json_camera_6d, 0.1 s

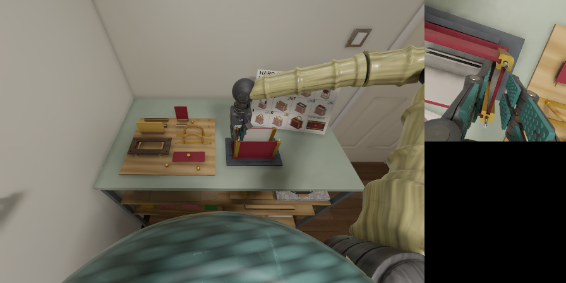R 114 -33 789, 0 63 78, -100 1 0, 26. Base. Head -10 51. Camera 731, 0 -63 -78
{"arm": {"position": [0.114, -0.033, 0.789], "rotation": [0.006, 0.780, -0.625, -1.000, 0.007, -0.001], "gripper": 0.026}, "base": [0.000, 0.000, 0.000], "head": [-0.173, 0.889]}

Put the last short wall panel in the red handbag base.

{"arm": {"position": [0.100, -0.065, 0.766], "rotation": [0.077, 0.778, -0.624, -0.997, 0.062, -0.046], "gripper": 0.026}, "base": [0.000, 0.000, 0.000], "head": [-0.173, 0.889]}
